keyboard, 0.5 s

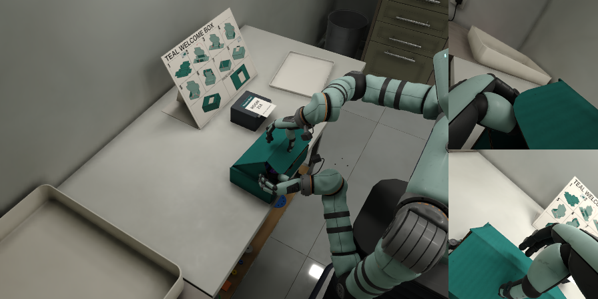R 162 839 797, -7 99 -9, -80 0 61, 54, tips 12 6 105, 18 73 106, 3 72 105. L 112 910 731, -74 16 66, 67 0 75, 0, tips 13 -33 104, 18 -43 105, 4 -43 105. Base. Camera 1860, 0 73 68, 100 0 0

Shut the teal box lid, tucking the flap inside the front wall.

R> a4 f11 s4 i1 L> index 0 -1 0
